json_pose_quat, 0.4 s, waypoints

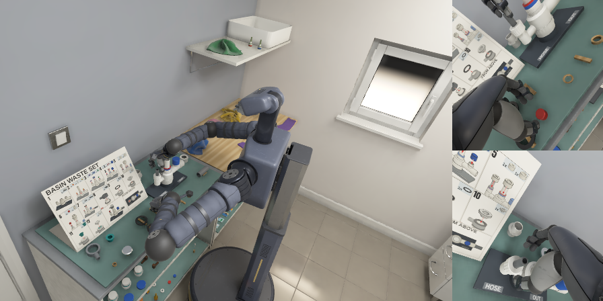R 534 27 179, 0 0 -100, 95 -32 0, 55, tips 15 12 124, 23 81 126, 6 83 125, -10 40 63, -22 39 56. L 397 189 73, 0 0 -100, -87 50 0, 39, tips 15 -20 124, 24 -74 125, 6 -74 126, -10 -40 66, -21 -39 59. Base. Camera -95 983 1131, 23 -79 -57, -92 -37 14
{"right": {"position": [0.534, 0.027, 0.179], "rotation": [0.000, 0.811, 0.585, -0.001], "gripper": 0.055, "thumb": [0.015, 0.012, 0.124], "index": [0.023, 0.081, 0.126], "middle": [0.006, 0.083, 0.125], "ring": [-0.010, 0.040, 0.063], "little": [-0.022, 0.039, 0.056]}, "left": {"position": [0.397, 0.189, 0.073], "rotation": [0.002, -0.499, 0.866, -0.001], "gripper": 0.039, "thumb": [0.015, -0.020, 0.124], "index": [0.024, -0.074, 0.125], "middle": [0.006, -0.074, 0.126], "ring": [-0.010, -0.040, 0.066], "little": [-0.021, -0.039, 0.059]}, "base": [0.000, 0.000, 0.000]}

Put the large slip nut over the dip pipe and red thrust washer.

{"right": {"position": [0.535, -0.042, 0.222], "rotation": [-0.001, 0.792, 0.610, -0.003], "gripper": 0.068, "thumb": [0.015, 0.005, 0.124], "index": [0.024, 0.088, 0.125], "middle": [0.007, 0.088, 0.125], "ring": [-0.010, 0.040, 0.065], "little": [-0.021, 0.039, 0.057]}, "left": {"index": [0.024, -0.073, 0.125]}}
